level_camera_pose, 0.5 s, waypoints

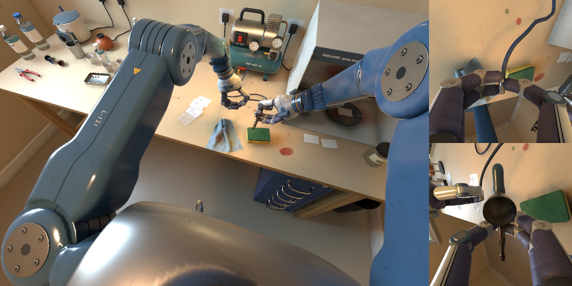R 167 534 438, -59 74 34, 66 67 -33, 1, tips 0 -8 145, 12 10 145, -12 10 146. L 94 578 513, 37 91 -21, 90 -40 -18, 2, tips 0 12 130, 12 -5 131, -12 -8 131. Camera 676, -1 86 51, 100 1 0
R542634359441574534566567467001t500500500i500500500m500500500 L523644378537591479590460482002t500500500i500500500m500500500

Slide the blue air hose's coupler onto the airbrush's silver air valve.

R542634359441574534566567467000t500532479i500474485m500474486 L525646372550581470583465544000t500477483i500517488m500519488
